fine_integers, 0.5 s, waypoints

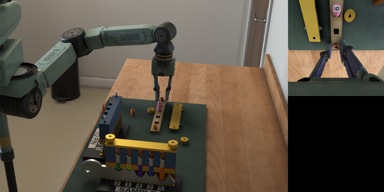R 702 211 49, 0 0 -100, -99 15 0, 24. Base. Camera 616 -1220 744, 1 90 -44, 100 0 2
70172,21110,4858,-20486,23811,72,2351,0,0,0

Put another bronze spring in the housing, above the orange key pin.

70161,21144,4473,-20487,23801,-72,853,-12,12,1
